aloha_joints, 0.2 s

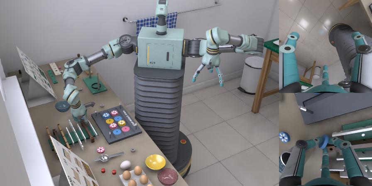R joints 55 61 -58 88 -139 127 167, 419 -418 27, -27 11 -96, 95 -13 -28, 14, tips 0 -18 147, 11 7 147, -12 7 147. L joints 125 58 -89 117 -111 138 -58, 359 288 354, 0 0 -100, 34 -94 0, 142, tips 0 82 147, 71 -41 147, -71 -41 147. Torso joints 324. Base. Camera 1772 152 1200, -81 -14 -56, -16 99 -1
[2.176, 1.018, -1.554, 2.050, -1.939, 2.404, -1.015, 1.00, 0.000, 0.082, 0.147, 0.071, -0.041, 0.147, -0.071, -0.041, 0.147, 0.952, 1.065, -1.012, 1.543, -2.431, 2.211, 2.921, 0.10, 0.000, -0.018, 0.147, 0.011, 0.007, 0.147, -0.012, 0.007, 0.147, 0.324, 0.000, 0.000, 0.000]

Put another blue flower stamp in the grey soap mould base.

[2.176, 1.018, -1.553, 2.050, -1.939, 2.404, -1.015, 1.00, 0.000, 0.082, 0.147, 0.071, -0.041, 0.147, -0.071, -0.041, 0.147, 0.951, 1.065, -1.012, 1.543, -2.431, 2.211, 2.921, 0.03, 0.000, -0.011, 0.144, 0.003, 0.002, 0.143, -0.007, 0.004, 0.144, 0.324, 0.000, 0.000, 0.000]
